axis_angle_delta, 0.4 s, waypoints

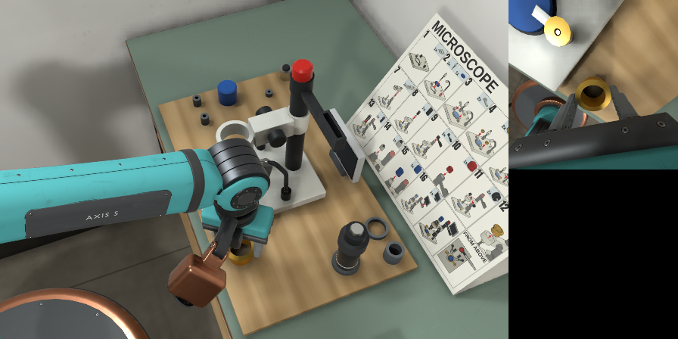R 515 123 47, 0 0 -100, 91 -41 1, 56. Camera 488 -284 864, 8 57 -82, 99 -14 -1

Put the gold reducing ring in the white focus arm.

position: 0.0 0.0 7.1; rotation: 0.04 0.09 -1.00 2.3; gripper: 4.7
